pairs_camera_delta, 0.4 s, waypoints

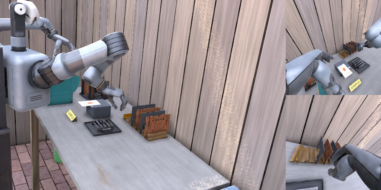R -128 60 1626, 13 88 46, 99 -11 -6, 15, tips 17 31 123, 25 62 124, 6 63 124, -14 63 121. L -452 -226 1784, 9 99 -11, -95 5 -31, 96, tips 17 13 122, 29 -106 123, 6 -107 125, -18 -107 121. Camera 751, 10 -94 -33

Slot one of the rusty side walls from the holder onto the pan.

R: position x=+92 y=-12 z=-25 rotation rx=+8.0 ry=+23.7 rz=+4.6 grip=+1 thumb thumb_x=+0 thumb_y=+0 thumb_z=+0 index index_x=+0 index_y=+0 index_z=+0 middle middle_x=+0 middle_y=+0 middle_z=+0 ring ring_x=+0 ring_y=-1 ring_z=+0 | L: position x=+0 y=+0 z=+0
